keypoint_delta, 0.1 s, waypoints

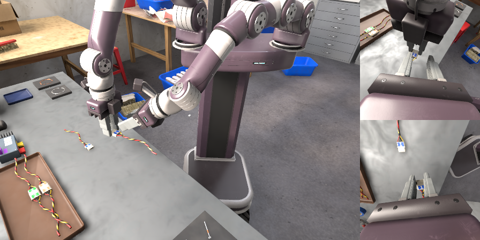R -218 460 576, -1 100 0, 47 1 88, 23. L -161 427 572, -79 57 24, 30 1 95, 38. Camera 542, 0 59 81, 100 -1 0

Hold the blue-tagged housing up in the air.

R511492509516501520488500483 L501500501498500498499499498
